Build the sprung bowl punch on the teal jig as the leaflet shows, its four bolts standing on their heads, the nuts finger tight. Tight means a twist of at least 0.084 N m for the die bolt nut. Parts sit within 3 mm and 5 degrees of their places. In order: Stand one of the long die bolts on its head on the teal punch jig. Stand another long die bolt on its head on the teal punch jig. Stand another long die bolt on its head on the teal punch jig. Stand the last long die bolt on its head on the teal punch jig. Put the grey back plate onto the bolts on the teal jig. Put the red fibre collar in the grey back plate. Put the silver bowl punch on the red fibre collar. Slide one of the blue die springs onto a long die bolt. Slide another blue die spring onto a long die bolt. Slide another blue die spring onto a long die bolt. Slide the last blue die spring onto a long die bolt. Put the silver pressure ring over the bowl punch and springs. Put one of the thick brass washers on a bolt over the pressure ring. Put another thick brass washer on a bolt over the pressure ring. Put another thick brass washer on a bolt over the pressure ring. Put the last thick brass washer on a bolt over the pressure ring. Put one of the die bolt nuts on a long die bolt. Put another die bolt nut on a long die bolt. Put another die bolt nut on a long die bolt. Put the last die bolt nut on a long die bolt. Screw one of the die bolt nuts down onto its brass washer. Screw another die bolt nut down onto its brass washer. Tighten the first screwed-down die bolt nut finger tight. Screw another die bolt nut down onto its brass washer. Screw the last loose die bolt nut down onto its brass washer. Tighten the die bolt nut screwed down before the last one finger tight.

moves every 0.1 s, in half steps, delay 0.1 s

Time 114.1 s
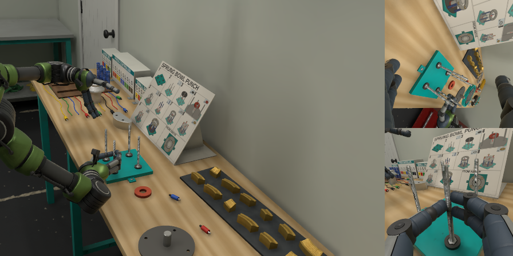C526 R447673541536500593593500464002t500490645i512509646m488509646e389609463 L428653604573561470559421483126t500575645i512426647m488426647e332609554

Rt500499500i500501500m500501500
Rt500498500i500502500m500502500
Rt500497500i500503500m500503500
Rt500496500i500504500m500504500
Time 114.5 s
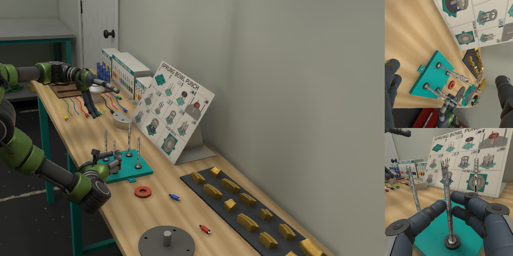C526 R447673541536500593593500464007t500487645i512511646m488511646e389609463 L428653604573561470559421483126t500575645i512426647m488426647e332609554

Rt500491500i500509500m500509500
hold
Ri500506500m500506500
hold
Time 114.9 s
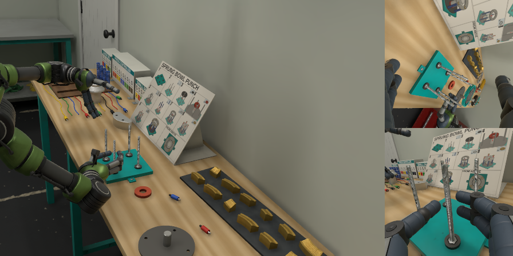C526 R447673541536500593593500464024t500479645i512519646m488519646e389609463 L428653604573561470559421483126t500575645i512426647m488426647e332609554

hold
hold
R491500481500500498500t500496500i500505500m500505500 L506496485508502497500
R486498464 L515494467515504493500
R483494446495494493500 L525490445527508489500
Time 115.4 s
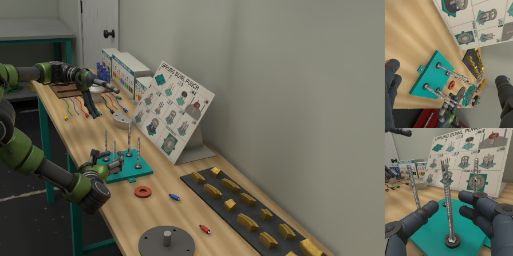C526 R446673539536500593593499464031t500475645i512524646m488523646e388609463 L429652603574561472558421480126t500575645i512426647m488426647e331609553

R486490444490486488500 L534488429538512485500
R499490462482474479500 L540486414549514479500
R516492485475464470500 L543486407557516476500
R529494503467454463500 L539486410560518473500
